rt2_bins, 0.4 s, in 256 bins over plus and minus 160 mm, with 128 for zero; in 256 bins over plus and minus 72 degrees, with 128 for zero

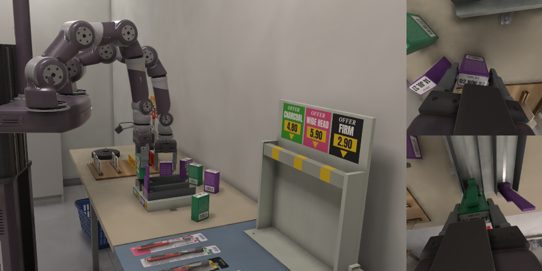R 347 8 146, -1 0 -100, 30 -95 0, 60. L 446 202 64, 0 0 -100, -100 -2 0, 70. Base. Camera 387 -1426 570, 13 97 -21, 99 -13 3

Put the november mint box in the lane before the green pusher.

0 127 128 103 128 128 128 100 129 128 126 128 128 128 73 128 128 128
